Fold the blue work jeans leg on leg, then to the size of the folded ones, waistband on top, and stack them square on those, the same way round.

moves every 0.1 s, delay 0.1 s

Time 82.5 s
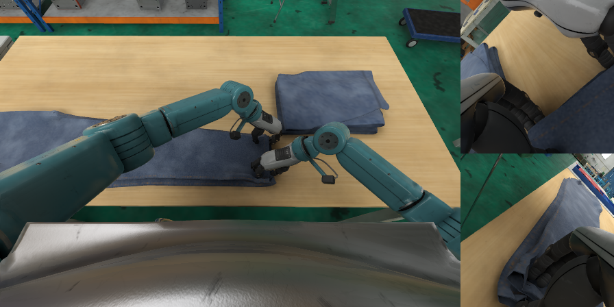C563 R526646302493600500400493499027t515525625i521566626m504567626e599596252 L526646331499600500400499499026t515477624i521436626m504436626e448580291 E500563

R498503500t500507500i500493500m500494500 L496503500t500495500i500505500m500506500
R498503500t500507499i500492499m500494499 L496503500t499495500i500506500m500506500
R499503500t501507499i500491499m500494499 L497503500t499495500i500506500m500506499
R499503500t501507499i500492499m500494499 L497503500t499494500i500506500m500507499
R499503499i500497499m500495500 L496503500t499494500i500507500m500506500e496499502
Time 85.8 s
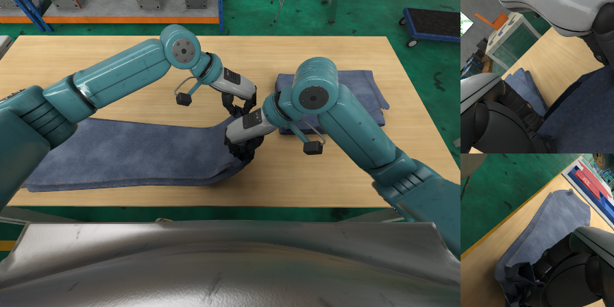C563 R503606301502600501400502499001t514539625i522555625m503554626e579592277 L502606330512599501401512498001t516466624i520450626m504451625e412568294 E500563

R478477500 L478477500499501497500
R479480500500500498500 L479481500499500497500
R482484500e482487517 L482484500
R486488499500500499500e490487515 L487488500500500498500
R491491500e495489511 L491492500
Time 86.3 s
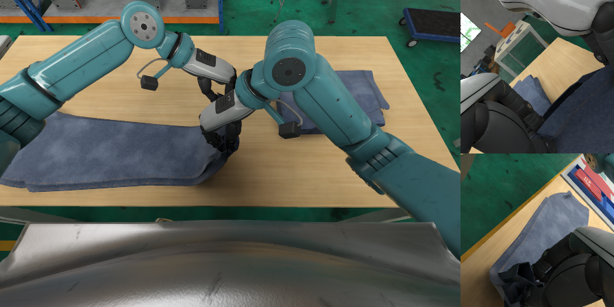C563 R492595301506600500400506499001t514539625i522555625m503554626e568586288 L492595330517599500401517499001t516466624i520450626m504451625e403565291 E500563

R495495500e498494506 L495496500
R499498500500500500500
hold
hold
hold
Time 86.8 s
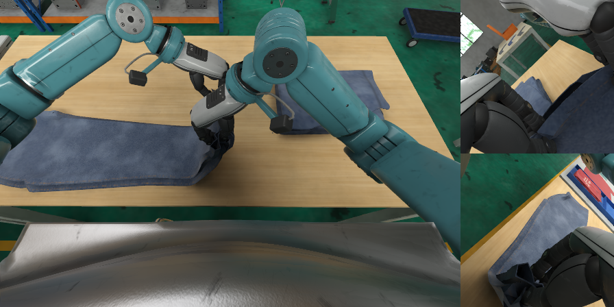C563 R491593301507600500400507499001t514539625i522555625m503554626e568584289 L490593330517598500402517499001t516466624i520450626m504451625e402565291 E500563

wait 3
B500501500
B500506500
B500515500
B500527500
B500538500
B500547499
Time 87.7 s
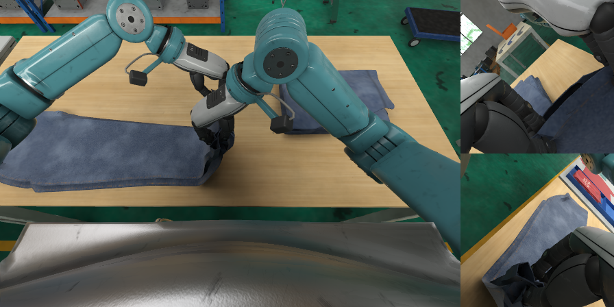C563 R490593301507600500400507499001t514539625i522555625m503554626e565584289 L490593330517599500401517499001t516466624i520450626m504451625e399565291 E500563

B500554499
B500560500
B500563500
B500564499
B500562499
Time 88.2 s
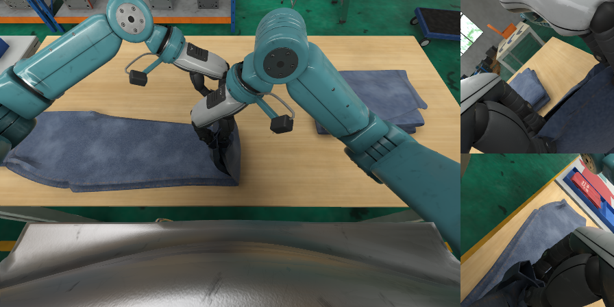C563 R491593301507600500400507499001t514539625i522555625m503554626e564584289 L490593330518598500402518499001t516466624i520450626m504451625e399565291 E500563

B500559500
B500553500
B500545500
B500536499
B500526499
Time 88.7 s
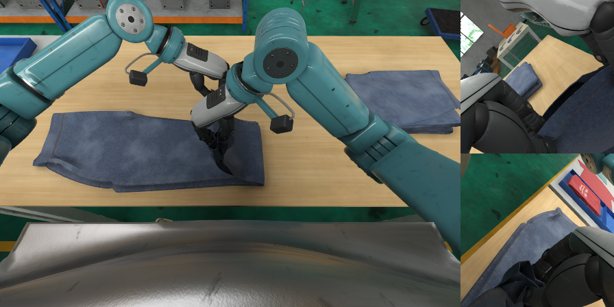C563 R491593301507600500400507499001t514539625i522555625m503554626e567584289 L490593330518598500402518499001t516466624i520450626m504451625e401565291 E500563

B500515500
hold
hold
hold
hold
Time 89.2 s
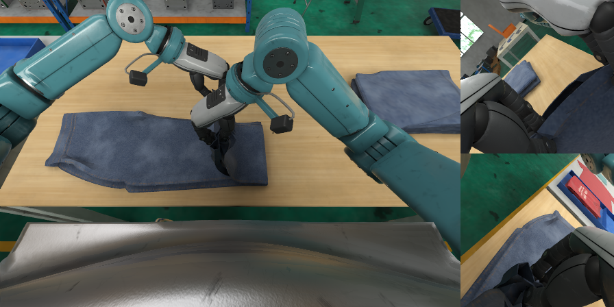C563 R490593301507600500400507499001t514539625i522555625m503554626e567584289 L490593330517598500402517499001t516466624i520450626m504451625e402565291 E500563

hold
hold
hold
hold
hold
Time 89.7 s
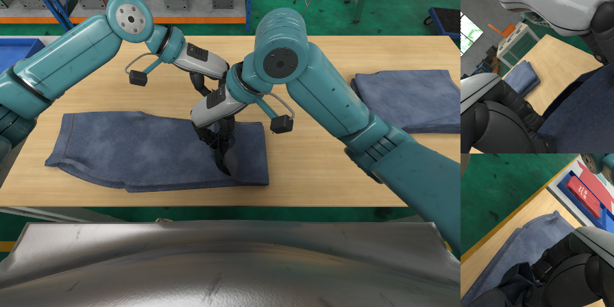C563 R491593301507600500400507499001t514539625i522555625m503554626e568584289 L490593330517598500402517499001t516466624i520450626m504451625e402565291 E500563

hold
hold
hold
hold
hold
R496502500 L496502500
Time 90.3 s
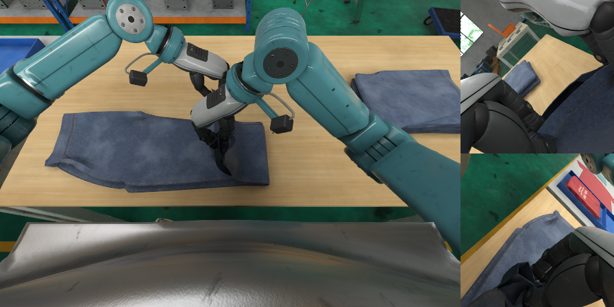C563 R491593301507600500400507499001t514539625i522555625m503554626e568584289 L490593330517598500402517499001t516466624i520450626m504451625e402565291 E500563

R492505500e500496503 L492505500
R487508499e500494505 L487508500500500501500
R484511500e495498503 L483511500
R480514499500500501500 L480515500500500501500
R478517499 L478517500500499502500
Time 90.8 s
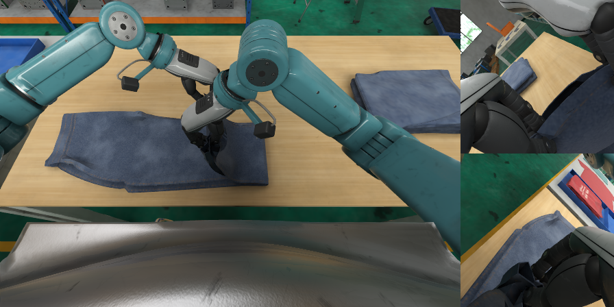C563 R483598301507600500400507499001t514539625i522555625m503554626e565583290 L483599330516599500401516499001t516466624i520450626m504451625e397566287 E500563

R478519499500499501500 L478519500
R479521499 L479520500500500502500
R481522499500500502500 L481522500500500502500
R482523499 L482523500500500502500
R483524499 L483524500500500502500
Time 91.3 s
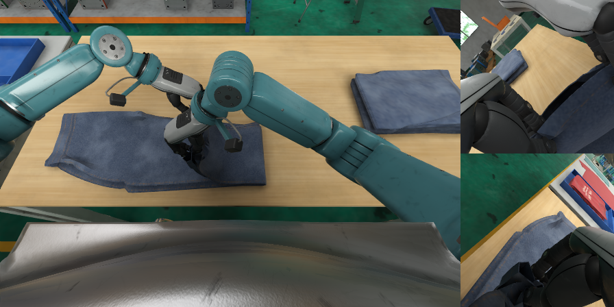C563 R472610301505600500400505498001t514539625i522555625m503554626e558587287 L472610329513599500401513498001t516466624i520450626m504451625e392569281 E500563

R483525499500500502500 L484525500500500502500
R485526500 L485526500500500502500
R486527500501500502500 L485526500500500503500
R487528499 L487527500500500503500
R488527499500500502500 L489527500500500503500
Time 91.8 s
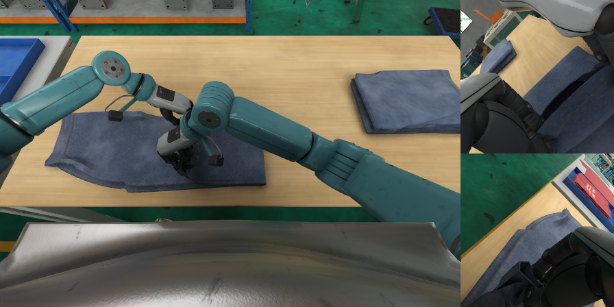C563 R464624300503600500400503498001t514539625i522555625m503554626e553591283 L463624329509600500400509498001t516466624i520450626m504451625e391573277 E500563

R489527499 L490527500500500503500
R491527500 L491527501
R493525500500500501500 L492525500500500502500e502504498
R494522499 L494520500500500503500
R496517499500500501500 L496515500
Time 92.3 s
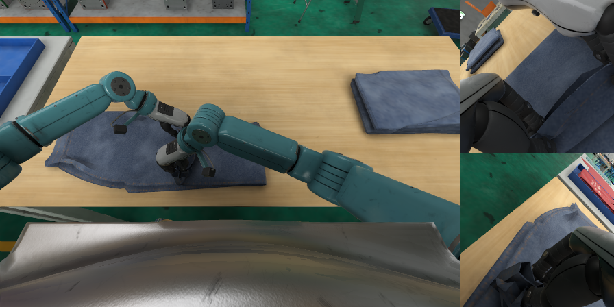C563 R459638300501600500400501498001t514539625i522555625m503554626e550594279 L459638329504600500400504498001t516466624i520450626m504451625e392576276 E500563

R498512499 L498511500501500501500
R499506500 L499506500
hold
hold
R499501499500500502500t504523491 L499502501500500502500
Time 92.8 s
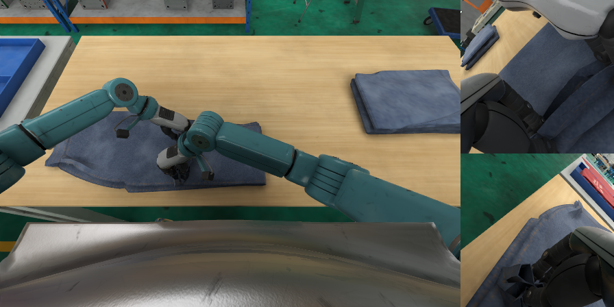C563 R459641300500600500400500498001t514539625i522555625m503554626e549595278 L458641329504600501400504498001t516466624i520450626m504451625e393577275 E500563

R498501499500500504500t503512495i499497498m501499498 L498502501500500504500t501487495i500506497m500497499
R497502500t501491499i499513500m501514500 L497502500t500506500i501486501m500486501
R496502500t501478499i499522500m501521500 L495502500t499520501i500475501m500474502
R494502499t501473500i499521500m501518499 L494502500t499523500i500472499m500478500
R494501500t501475499i500515500m500515499e497496504 L494501500i500479498m500483499
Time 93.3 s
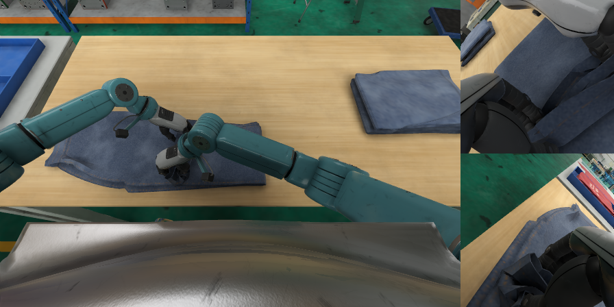C563 R457641300497600500400497498037t515521624i521574625m504573625e549595277 L456641329500600501400500498038t515481625i521428626m504429626e392576275 E500563

R494501500t500489500m500508500e497494507 L494500500t500506499i500491499m500490499
R493500501t500498500i500502500e497494507 L494500500t500501500i500498500m500495500
R492500500t500503500m500501500e495495506 L493500500
R492500500t500503500e495495505 L492500500
R492499500e494494505 L491500500
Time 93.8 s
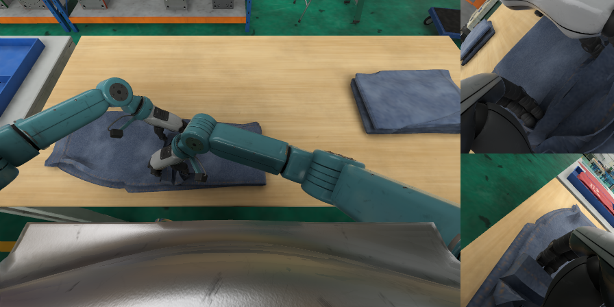C563 R453641300497600500400497498053t515512624i521580625m504581625e546592281 L452641329500600501400500498053t515487624i521419625m504420625e391576274 E500563

R491500500t500502500e493494505 L491500499
R490500500e492493505 L490500500
R490500500e492493504 L489500500
R489499500t500502500e491493504 L489500500
R488499499t500502501e490493504 L489500500
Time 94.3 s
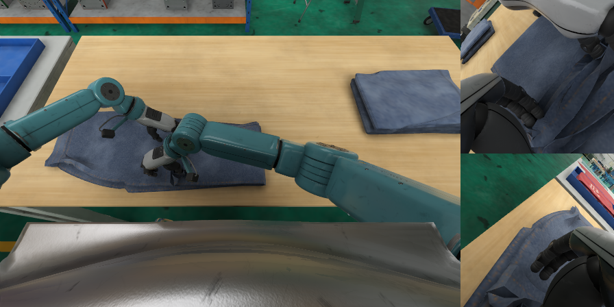C563 R447641300497600500400497498053t514513624i521580625m504581625e541589283 L447641329500600501400500498053t515487624i521419625m504420625e388575273 E500563

R488499499e489493504 L488499500
R488498500e489492504 L487497500i500501500
R488495500t501501500e490490506 L487495500
R488491500t501500500e491487508 L489492500
R490487500e493485510 L490487500
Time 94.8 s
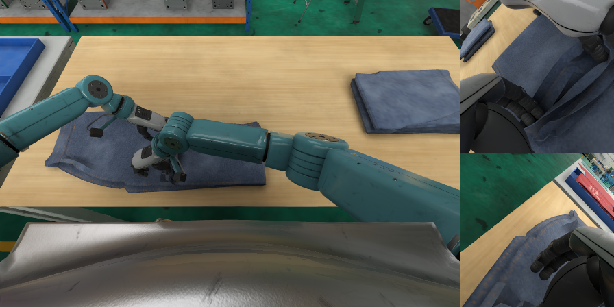C563 R441639300497600500400497498051t515515625i521580625m504581625e536583286 L440639329500600501400500498052t515487624i521420625m504420625e385573271 E500563

R491484500t500499499e494487508 L492484500
R493483500e496490506 L494483500
R495483500e498489507 L495483500
R497485500t500499500e500488508 L497486500
R498489500e500490507 L498489500
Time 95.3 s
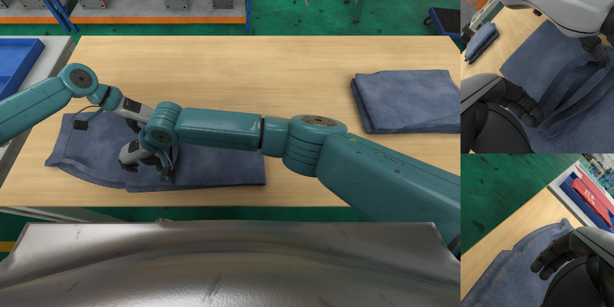C563 R438631300497600500400497498052t515514624i521580625m504581625e534577290 L437631329500600501400500498052t515487624i521420625m504420625e382569270 E500563

R499494500e500494504 L499494500
hold
hold
hold
hold
hold
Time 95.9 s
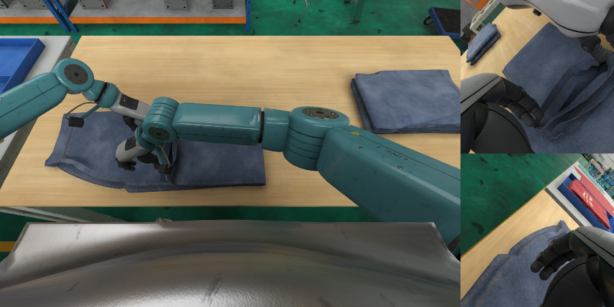C563 R437629300497600500400497498052t515513624i521580625m504581625e533575291 L437629329500600501400500498052t515487624i521420625m504420625e381568270 E500563

L501500500
hold
hold
hold
R504499500 L500499500
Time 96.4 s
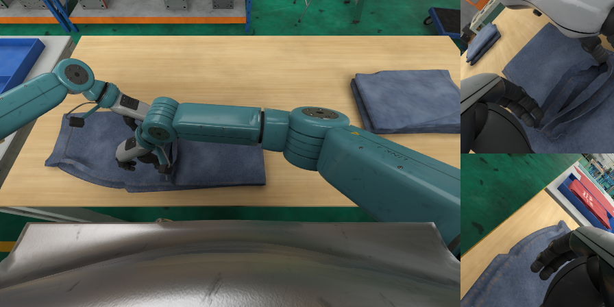C563 R437629300497600500400497498052t515513624i521580625m504581625e533575291 L437629329500600501400500498052t515487624i521420625m504420625e382568270 E500563

R508498500 L501498500499500501500
R513496501 L501497500
R517495501 L501496500500500501500
R521494501 L501495500500500502500
R525493501 L502494500500500502500
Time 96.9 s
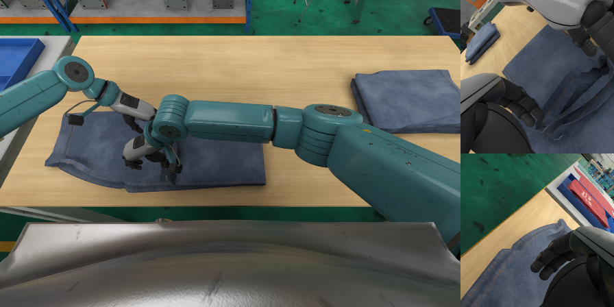C563 R445627300497600500400497498052t515513624i521580625m504581625e542576294 L437627329498600500400498498052t515487624i521420625m504420625e382567270 E500563

R526493502 L503495500500500502500
R526494502 L503495500500500502500
R525494502 L504496500500500502500
R525494503 L505496500500500502500
R524495504 L505496500500500502500
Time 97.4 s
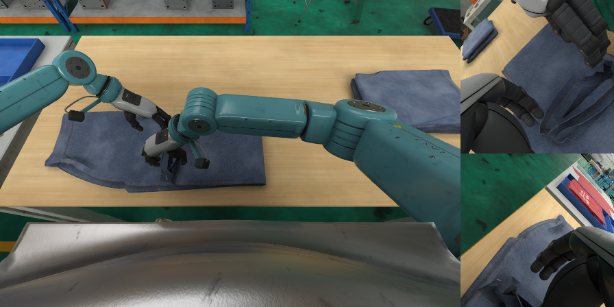C563 R459623301497600500400497498052t515513624i521580625m504581625e556576296 L439625329494600500400494498052t515487624i521420625m504420625e382566272 E500563

R524495504 L505497500500500503500
R523496503 L505498500
R523497504 L506498500500500502500
R522497504e522494501 L506499500500500503500
R522497505 L507500499500500503500
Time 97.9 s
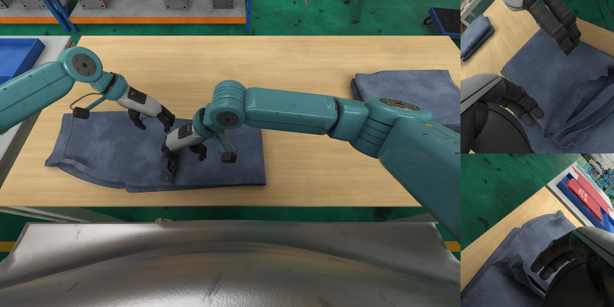C563 R471621304497600500400497498052t515513624i521580625m504581625e568574296 L442623329489599500401489498052t515487624i521420625m504420625e383566274 E500563

R523498508 L509500497500500503500
R523499510 L511501495500500503500
R523498513 L513501493500500503500
R523498515 L514501491500500503500
R523499517 L515502489500500504500
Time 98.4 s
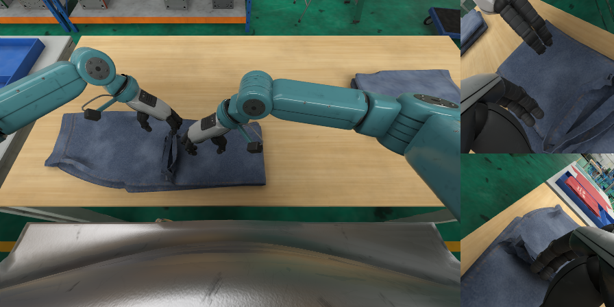C563 R484620310497600500400497498052t515513624i521580625m504581625e579571295 L448624326484599500401484498052t515487624i521420625m504420625e385567276 E500563

R522499519 L516502488500500504500
R520499520 L516502488500500503500
R519500521 L515503488500500503500
R516500521 L514503489500500503500
R514499522 L512504490500500503500
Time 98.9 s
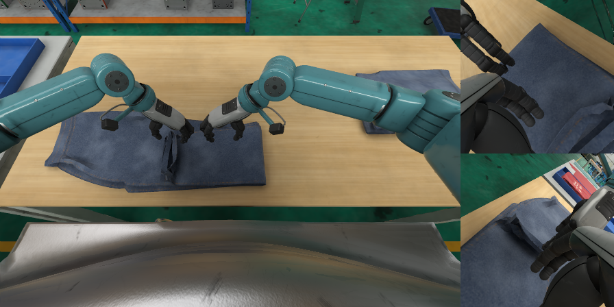C563 R494620320497600500400497498052t515513624i521580625m504581625e585569294 L456625320477597500403477498052t515487624i521420625m504420625e388569278 E500563

R510500522 L510507491500500503500
R508501522500500499500 L508511492
R506502524 L506519493e504506499
R505503526501500498500 L505527493e505508498
R503504525 L504526495500500500500
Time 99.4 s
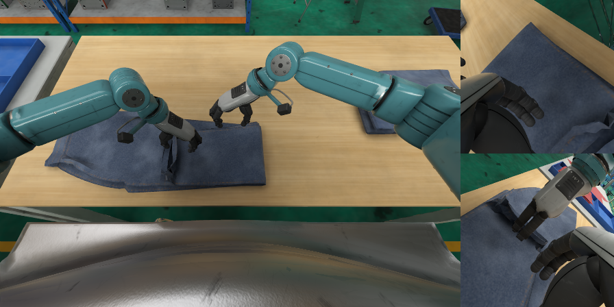C563 R499620333498600500400498498052t515513624i521580625m504581625e582567296 L460634316474597500403474498052t515487624i521420625m504420625e391572278 E500563

R501505525500500498500 L501521497
R498506524 L492513498
R496506523 L482507499
R494506521 L474503500500500500500
R492505518 L471502500
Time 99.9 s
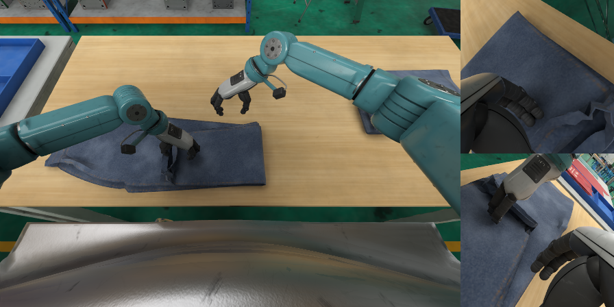C563 R498624346500600499400500498052t515513624i521580625m504581625e571567300 L454640314474597500403474498052t515487624i521420625m504420625e388573274 E500563

R490505514 L470501500
R489504511 L471500500
R488504509 L472500500
R488503507 L474500499
R489503505 L478498500500500498500
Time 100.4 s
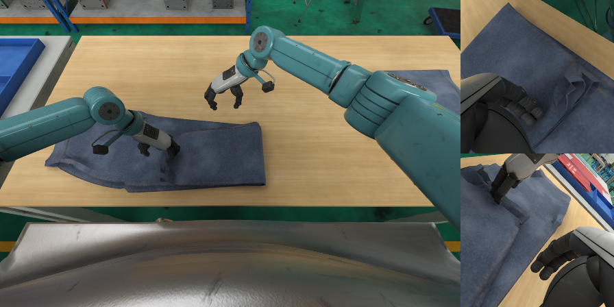C563 R492626352500600499400500498052t515513624i521580625m504581625e559566301 L439640314474597500403474498052t515487624i521420625m504420625e380569267 E500563

R489502504 L481495501500500496500
R490502504 L483489501500500494500
R491502503 L485482501500500493500
R492502502 L489479501500500494500
R494501501 L493479501500500494500
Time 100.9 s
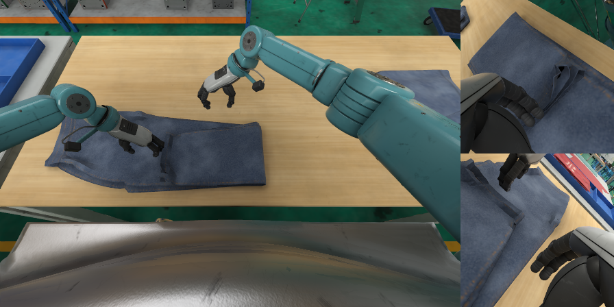C563 R487627353500600500400500498052t515513624i521580625m504581625e551565301 L430633315485599500401485498052t515487624i521420625m504420625e375563262 E500563

R496500501 L495483501500500495500
R497500501 L497488501
L499494501499500499500
hold
hold
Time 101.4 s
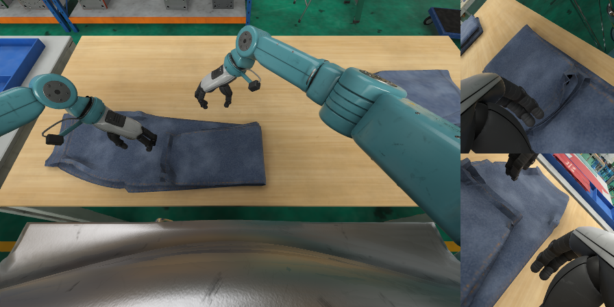C563 R485627354500600500400500498052t515513624i521580625m504581625e550565301 L429628315489599500401489498052t515487624i521420625m504420625e373561260 E500563

hold
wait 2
R497497499 L505496500
R493493499 L511491500500500499500
R489488499 L519485500
R487484499e496488504 L524480499500500498500
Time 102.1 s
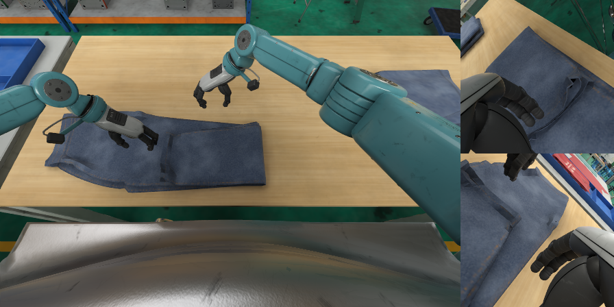C563 R483625353500600500400500498052t515513624i521580625m504581625e549564301 L432625315490600500401490498052t515487624i521420625m504420625e373561262 E500563

R485482498e496484506 L528478500500500498500
R485481498e495483505 L529478500500500498500
R485480498e494484504 L530479499500500498500
R485480498 L530479499500500497500e508498514
R486480498 L531480499500500496500
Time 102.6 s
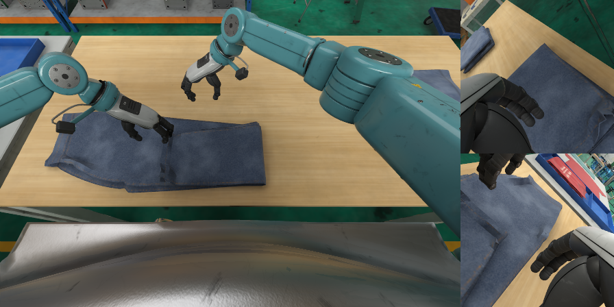C563 R475615352500600500400500498052t515513624i521580625m504581625e545555304 L448614315494600500400494498052t515487624i521420625m504420625e377561268 E500563

R486479498500500499500 L530480500500500494500
R487479498 L529482500500500494500
R487480498500500499500 L528483499500500494500
R490485498 L523487499500500495500
R494489499 L516491500500500497500
